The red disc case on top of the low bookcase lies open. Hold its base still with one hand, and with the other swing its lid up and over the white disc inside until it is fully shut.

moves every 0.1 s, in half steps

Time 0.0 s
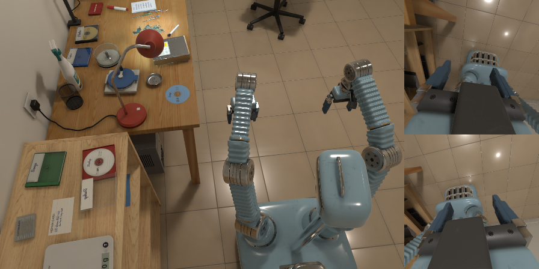C557 R631763443500600500600500510094e650744377 L530763433500600500599500510094e522745365

R501498498 L501498498
R501492498 L501492498
R501482498e499484502 L501482498e499484502
R499466497e500466500 L501466498e500466500
R499452497e500456500 L499452497e500456500
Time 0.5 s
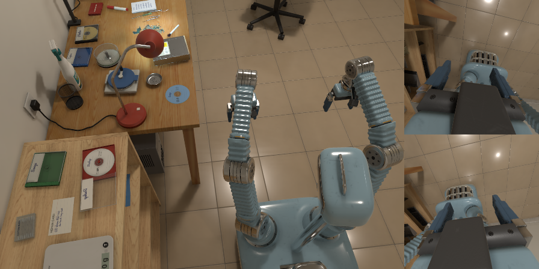C557 R631758443500600500600500510094e649741377 L530758433500600500600500510094e522742365

R501442498e494458508 L501442498e508456506
R500444500e494456508 L500444500e508456506
R500448500e496454503 L500446500e505454503
R501452498e498454499 L499452497e500454500
R501450498e500454500 L501452498e500454500
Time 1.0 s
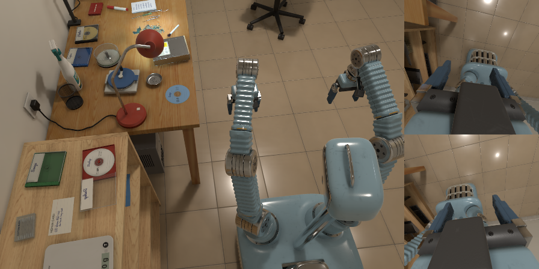C557 R631745443500600500600500510094e649730378 L530745433500600500600500510094e524730366

R501450498e499454502 L501452498e500454500
R501452498e499454502 L501450498e499454502
R499456497e501454498 L501454498e493456501
R499466497e507454494 L499466497e491456496
R501480498e504472495 L498480499e494472495
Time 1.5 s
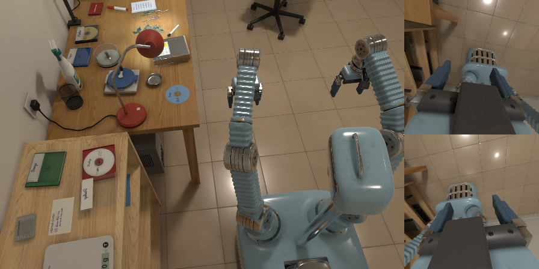C557 R631734443500600500599500510094e649717377 L530735433500600500599500510094e522718366

L501492498
hold
hold
hold
hold
R489500504504494502460 L489496499501492503460
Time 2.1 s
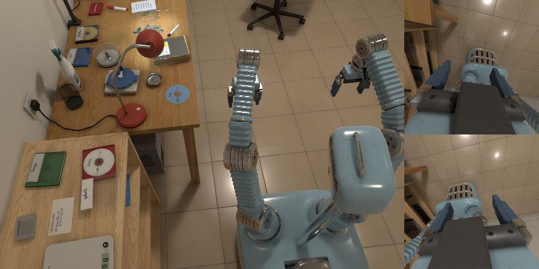C557 R631734443500600500600500510094e650716377 L530735433500600500600500510094e522717365

R477504511507486503460 L476498500504480506460
R460510519511476505460 L461498499507468510460
R448512522514468509460 L449498501508458512500
R430516527519458511473 L431498501510446516500
R417518532524450511500 L417498499516436518500
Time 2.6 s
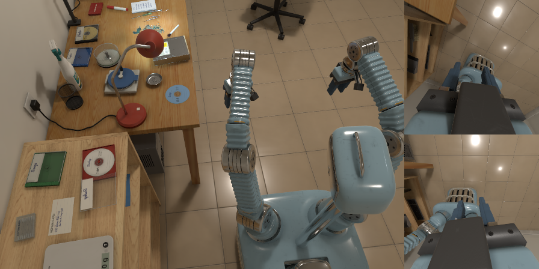C557 R620738449493599509594503533030e649716377 L519735434491599504591507540052e520717363

R397520532529442514500 L398496492520424523500
R381520528533436515500 L385496486524416524500
R373518522537434515500 L379494481526412525500
R365516515539434516500 L375492475530412525500
R366514504542436515500 L373490470534412527500
